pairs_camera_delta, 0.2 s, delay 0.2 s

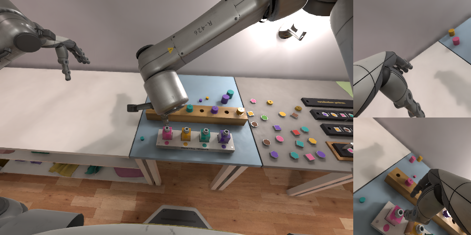R -40 -1 524, 0 64 77, -4 -77 64, 21, tips 14 25 134, 16 77 136, 7 47 79, -11 44 70. L -396 -197 558, 0 64 77, -7 77 -64, 104, tips 9 10 133, 25 -112 135, 6 -113 135, -11 -113 131. Base. Camera 539, 0 -64 -77

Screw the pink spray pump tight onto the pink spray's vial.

R: position x=+0 y=-11 z=-6 rotation rx=+0.0 ry=+0.2 rz=+0.2 grip=-1 thumb thumb_x=+0 thumb_y=+0 thumb_z=+0 index index_x=+0 index_y=+0 index_z=+0 middle middle_x=+0 middle_y=+0 middle_z=+0 ring ring_x=+0 ring_y=+0 ring_z=+0 | L: position x=+0 y=+0 z=+0 | base forward=+0 left=+0 turn_left=+0.0
